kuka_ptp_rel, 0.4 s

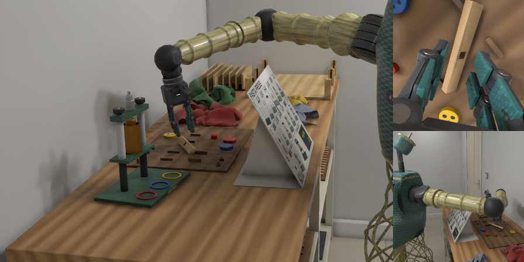R joints 118 88 55 110 -86 -92 -58, 538 -594 82, -17 3 -99, 97 -17 -17, 35. Torso joints 676. Base. Camera 1359 1244 643, -41 -87 -27, -90 44 -4

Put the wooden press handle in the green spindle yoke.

PTP_REL {A1 -0.51, A2 -0.15, A3 -0.73, A4 0.05, A5 -0.47, A6 0.96, A7 -0.63}
